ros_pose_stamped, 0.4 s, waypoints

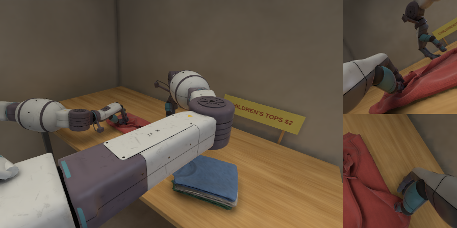R 891 -85 836, -46 -18 -87, 81 33 -49, 34, tips 21 30 153, 30 85 155, 6 85 155. L 797 132 832, 67 -10 -74, -74 3 -67, 0, tips 20 -47 154, 29 -62 155, 5 -60 155. Base. Camera 126 -459 1321, 81 38 -44, 47 -88 9
right_pose: {position: {x: 0.8908, y: -0.0852, z: 0.8358}, orientation: {x: -0.538, y: -0.803, z: 0.210, w: 0.143}}
right_gripper: {position: 0.0344}
right_thumb: {thumb_x: 0.0213, thumb_y: 0.0304, thumb_z: 0.1531}
right_index: {index_x: 0.0301, index_y: 0.0850, index_z: 0.1549}
right_middle: {middle_x: 0.0062, middle_y: 0.0854, middle_z: 0.1546}
left_pose: {position: {x: 0.7965, y: 0.1323, z: 0.8323}, orientation: {x: -0.638, y: 0.680, z: -0.282, w: 0.226}}
left_gripper: {position: 0.0000}
left_thumb: {thumb_x: 0.0199, thumb_y: -0.0473, thumb_z: 0.1543}
left_index: {index_x: 0.0293, index_y: -0.0621, index_z: 0.1547}
left_middle: {middle_x: 0.0052, middle_y: -0.0604, middle_z: 0.1546}
base: {forward: 0.0000, left: 0.0000, turn_left: 0.000}

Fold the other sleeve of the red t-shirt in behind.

right_pose: {position: {x: 0.8479, y: -0.1065, z: 0.8460}, orientation: {x: -0.589, y: -0.789, z: 0.138, w: 0.108}}
right_gripper: {position: 0.0347}
right_thumb: {thumb_x: 0.0214, thumb_y: 0.0304, thumb_z: 0.1531}
right_index: {index_x: 0.0302, index_y: 0.0855, index_z: 0.1541}
left_pose: {position: {x: 0.7969, y: 0.1317, z: 0.8322}, orientation: {x: -0.638, y: 0.680, z: -0.282, w: 0.226}}
left_thumb: {thumb_x: 0.0246, thumb_y: -0.0798, thumb_z: 0.1412}
left_index: {index_x: 0.0281, index_y: -0.0420, index_z: 0.1463}
left_middle: {middle_x: 0.0065, middle_y: -0.0514, middle_z: 0.1501}
base: {forward: -0.0001, left: 0.0000, turn_left: 0.000}
